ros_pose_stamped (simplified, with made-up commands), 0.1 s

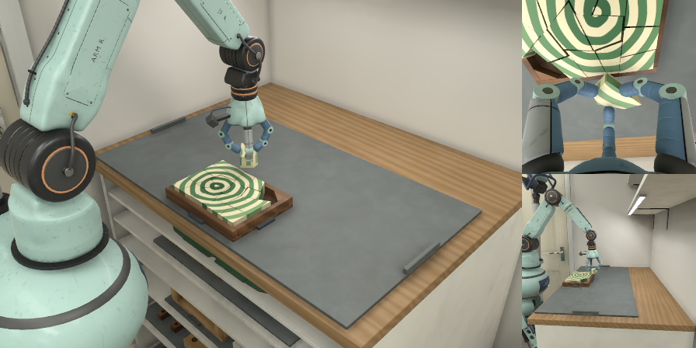R 453 31 969, 1 0 -100, 60 80 1, 35, tips 0 -25 132, 22 12 133, -22 13 133. Base. Camera -273 -810 1592, 57 63 -52, 73 -68 -3
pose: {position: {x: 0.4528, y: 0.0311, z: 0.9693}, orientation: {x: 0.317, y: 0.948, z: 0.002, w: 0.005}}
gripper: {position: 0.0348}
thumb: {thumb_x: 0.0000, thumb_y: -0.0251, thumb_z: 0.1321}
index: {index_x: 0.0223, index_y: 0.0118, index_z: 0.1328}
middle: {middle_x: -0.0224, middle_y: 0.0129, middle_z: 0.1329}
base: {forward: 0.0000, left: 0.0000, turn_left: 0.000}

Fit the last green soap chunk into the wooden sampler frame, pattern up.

pose: {position: {x: 0.4338, y: -0.0247, z: 0.9693}, orientation: {x: 0.354, y: 0.935, z: -0.002, w: 0.003}}
gripper: {position: 0.0200}
thumb: {thumb_x: 0.0000, thumb_y: -0.0191, thumb_z: 0.1292}
index: {index_x: 0.0104, index_y: 0.0078, index_z: 0.1268}
middle: {middle_x: -0.0113, middle_y: 0.0069, middle_z: 0.1269}
